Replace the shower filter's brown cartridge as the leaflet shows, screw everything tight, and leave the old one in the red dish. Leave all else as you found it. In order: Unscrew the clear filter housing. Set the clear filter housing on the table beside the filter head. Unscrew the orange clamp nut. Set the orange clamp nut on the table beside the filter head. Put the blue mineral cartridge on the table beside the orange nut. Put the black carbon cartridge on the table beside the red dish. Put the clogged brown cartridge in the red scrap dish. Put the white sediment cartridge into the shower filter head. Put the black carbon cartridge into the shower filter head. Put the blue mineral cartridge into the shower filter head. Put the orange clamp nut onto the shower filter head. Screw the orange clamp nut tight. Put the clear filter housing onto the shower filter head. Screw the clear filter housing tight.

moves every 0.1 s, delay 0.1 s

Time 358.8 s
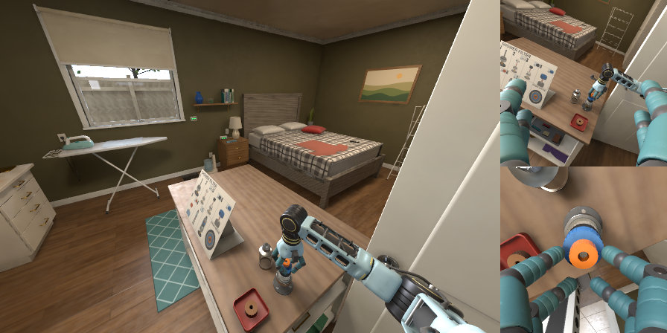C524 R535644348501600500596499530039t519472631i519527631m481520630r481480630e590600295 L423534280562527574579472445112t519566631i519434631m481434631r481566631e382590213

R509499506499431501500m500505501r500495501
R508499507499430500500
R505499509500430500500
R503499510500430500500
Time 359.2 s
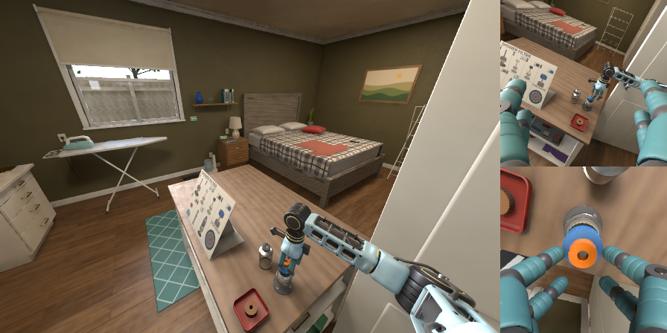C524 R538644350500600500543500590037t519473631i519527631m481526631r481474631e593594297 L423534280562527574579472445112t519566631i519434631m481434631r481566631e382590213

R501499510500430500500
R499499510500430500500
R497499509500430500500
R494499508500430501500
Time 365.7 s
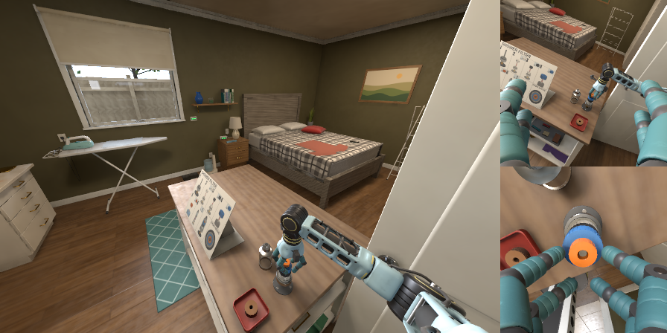C524 R535644348501600500593499536038t519472631i519527631m481520629r481480630e591599296 L423534280562527574579472445112t519566631i519434631m481434631r481566631e382591213

R508499507500428500500m500505501r500495501
R506499509500428500500m500503501
R505499510500428500500
R502499510500428500500
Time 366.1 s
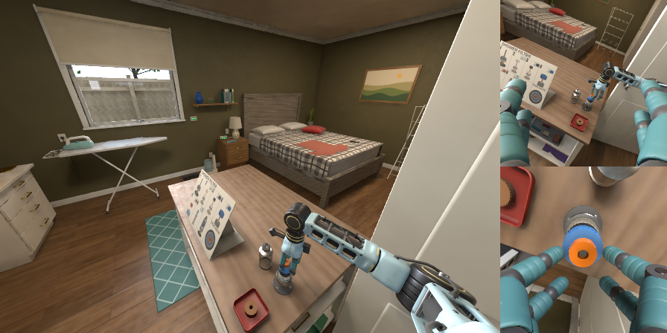C524 R538644351501600501534499594037t519473631i519527631m481526631r481474631e593594298 L423534280562527574579472445112t519566631i519434631m481434631r481566631e382590213

R500500510500428500500
R497500509500428500500
R495499508500428500500
R493499507500428500500
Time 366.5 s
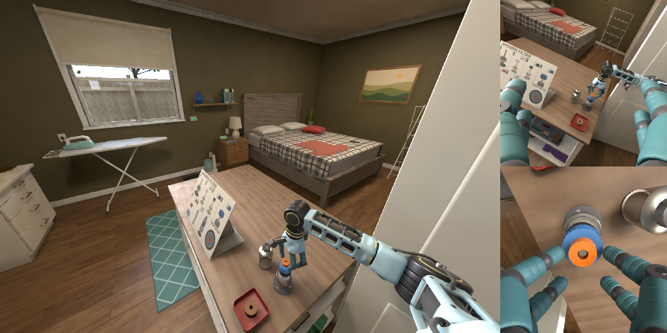C524 R538644354500600500451500587037t519473631i519527631m481526631r481474631e592591300 L423534280562527574579472445112t519566631i519434631m481434631r481566631e382590213

R492499506500428500500
R490499504500428500500
R490499502500428500500
R489499499500428500500
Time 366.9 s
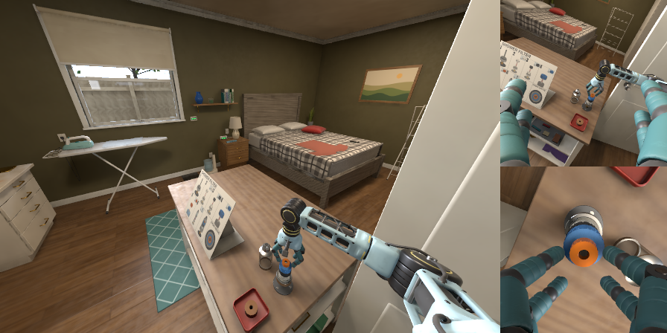C524 R535644356500600500402500520037t519473631i519527631m481526631r481474631e589590303 L423534280562527574579472445112t519566631i519434631m481434631r481566631e382590213

R490499496500428500500
R490499494500428500500
R492500492500428500500
R493500491500428500500
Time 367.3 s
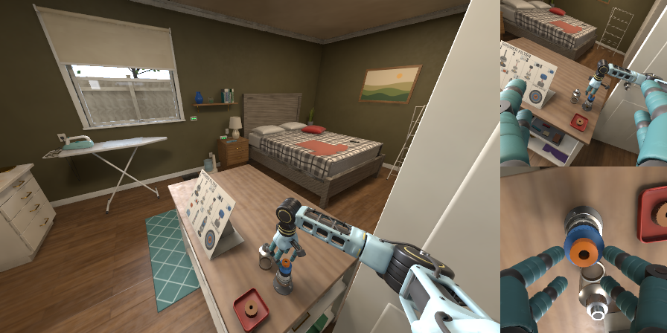C524 R531644356500600500421500439037t519473631i519527631m481526631r481474631e588589305 L423534280562527574579472445112t519566631i519434631m481434631r481566631e382590213

R495500490500430500500
R497499490500437501500
R499499491500447500500
R500499494500465500500
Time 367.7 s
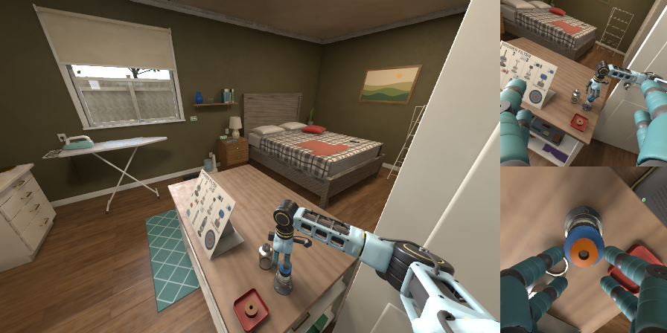C524 R529644353500600500488500401037t519473631i519527631m481526631r481474631e589587305 L423534280562527574579472445112t519566631i519434631m481434631r481566631e382590213

hold
hold
hold
hold
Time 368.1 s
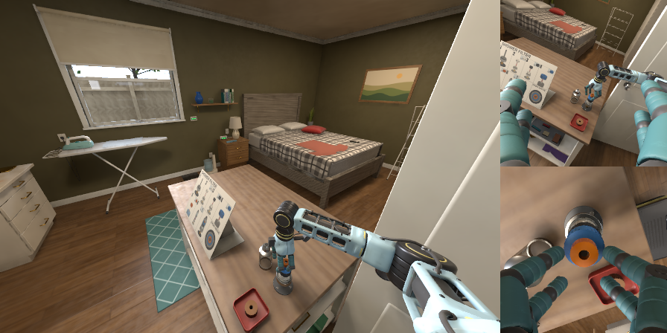C524 R529644352500600500511500401037t519473631i519527631m481526631r481474631e590587305 L423534280562527574579472445112t519566631i519434631m481434631r481566631e382590213

R501499499500502500500t500506500i500494500m500495500r500504500
R501499499500503500500t500510500i500490500
R500499499500504500500t500505500i500495500m500495500r500504500
R500500500500506500500t500505500i500495500m500495500r500504500
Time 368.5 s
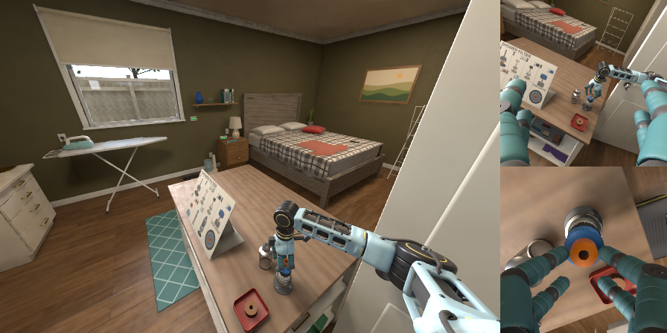C524 R529644352500600499507499400025t519480631i519521631m481522631r481478631e590587305 L423534280562527574579472445112t519566631i519434631m481434631r481566631e382590213

R500500501500512500500t500500499i500500499m500495500r500504500
R501500502500522500500r500504500
R502500504500539500500t500502499i500498499m500499499r500500501
R503500507500555500500t500513496i500481493m500484493r500516494
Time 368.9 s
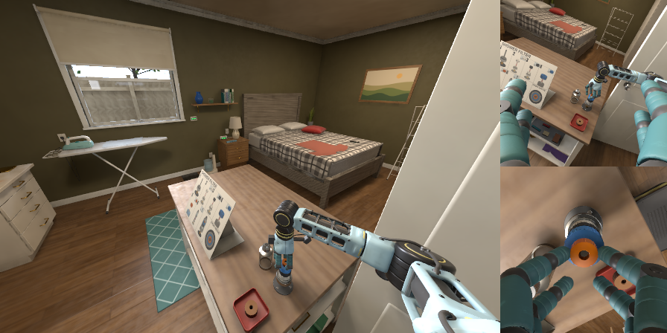C524 R529644353500600499484499401026t519480631i519522631m481518631r481481631e589588305 L423534280562527574579472445112t519566631i519434631m481434631r481566631e382590213

R505499508501566500500t500524490i500465483m500469483r500531484
R507499508501570500500t500531484i500457473m500461474r500539473e499502500
R508499506500571500500t500527486i500460476m500475483r500525483
R510499505500572500500t500525488i500463479m500480487r500521487
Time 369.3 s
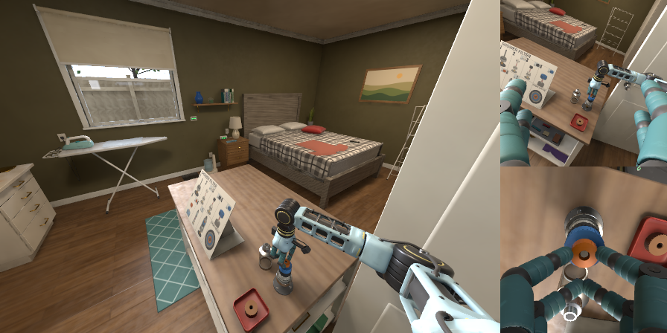C524 R531644356500600500418500443020t519483630i519519630m481504625r481494626e589589304 L423534280562527574579472445112t519566631i519434631m481434631r481566631e382590213

R510499502500572500500t500522490i500466483m500483491r500517490
R511499500500572500500t500521491i500469484m500486492r500515491
R511499498500572500500t500519492i500470486m500487493r500514492
R511499496500572500500t500518493i500472488m500488494r500512494
